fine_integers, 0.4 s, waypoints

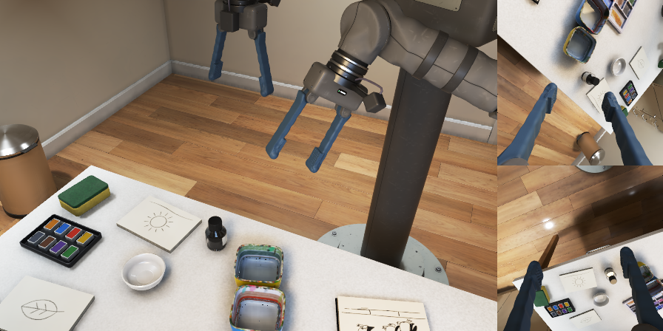R 570 -104 250, 7 4 -100, -26 97 3, 124. L 622 123 208, 49 -12 -86, 79 -36 50, 74. Camera 1085 576 671, -49 -63 -60, -78 62 -1
56983,-10393,24969,-3951,30453,547,12400,62238,12284,20798,22598,14935,4965,7403

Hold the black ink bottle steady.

63280,-9890,21414,11120,28576,1339,12400,66753,7604,16080,26043,6229,8966,6503
